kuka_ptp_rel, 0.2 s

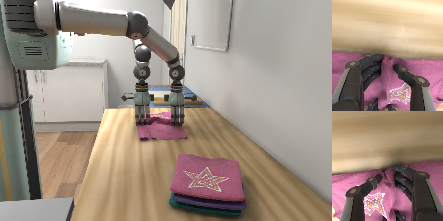R joints 90 -10 -126 52 -61 21 -113, 606 27 19, 1 -1 -100, 0 -100 1, 26, tips 0 -22 144, 23 22 146, 0 22 146, -23 23 146. L joints 92 12 -117 102 -63 -4 89, 446 28 21, 0 -1 -100, -1 100 -1, 26, tips 0 22 144, 23 -22 146, 0 -22 146, -23 -22 146. Torso joints 745. Base. Camera 401 -1137 398, 13 96 -27, 99 -13 3

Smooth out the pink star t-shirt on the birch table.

R: PTP_REL {A1 0.05, A2 0.06, A3 0.07, A4 0.20, A5 -0.01, A6 -0.12, A7 0.09}
R: GRIP(7.9)
R: SET_thumb({thumb_x 0.0, thumb_y 7.0, thumb_z -2.3})
R: SET_index({index_x 0.0, index_y -4.1, index_z -1.1})
R: SET_middle({middle_x 0.0, middle_y -4.3, middle_z -0.9})
R: SET_ring({ring_x 0.0, ring_y -4.4, ring_z -0.7})
L: PTP_REL {A1 -0.05, A2 0.04, A3 -0.03, A4 0.10, A5 0.03, A6 -0.13, A7 0.04}
L: GRIP(8.8)
L: SET_thumb({thumb_x 0.0, thumb_y -6.7, thumb_z -1.8})
L: SET_index({index_x 0.0, index_y 3.9, index_z -0.4})
L: SET_middle({middle_x 0.0, middle_y 3.7, middle_z -0.5})
L: SET_ring({ring_x 0.0, ring_y 4.1, ring_z -0.5})
